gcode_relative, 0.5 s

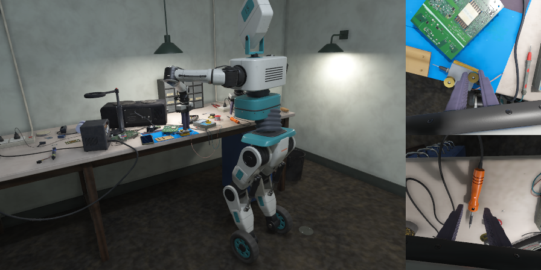R 424 -227 78, 36 -14 -92, 37 93 0, 46. L 477 211 45, 0 0 -100, 20 -98 0, 23. Base. Camera -920 1299 566, 71 -63 -31, -67 -74 -4

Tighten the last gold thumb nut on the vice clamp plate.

T2 G91 G1 X-0.2 Y-0.3 Z6.1 A0.0 B0.0 C2.0 S37.7
